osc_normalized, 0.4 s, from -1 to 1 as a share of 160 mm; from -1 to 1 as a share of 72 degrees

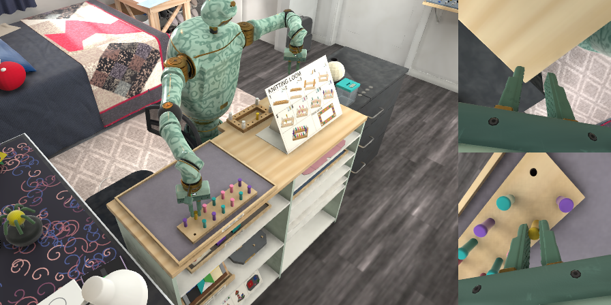R 574 -644 54, 10 -9 -99, -64 -77 0, 13. L 358 331 101, -1 0 -100, -86 -50 0, 28. Base. Camera 1181 -1167 1050, -48 56 -67, 77 64 -2

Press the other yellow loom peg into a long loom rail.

[-0.011, 0.026, 0.181, 0.000, 0.001, -0.003, 1.00, 0.000, 0.000, 0.000, 0.000, 0.000, 0.000, 0.50, 0.000, 0.000, 0.000]
